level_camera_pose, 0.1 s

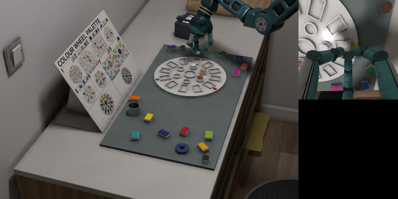R 177 1046 1807, -7 100 3, 77 3 64, 19, tips 0 -18 152, 15 9 152, -15 9 152. Base. Camera 1121, -1 58 81, 100 3 0
R544762702493600503577503564019t500500500i500500500m500500500 B500500500

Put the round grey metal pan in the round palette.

R537760692489599501572507569004t500507498i490494495m510494495
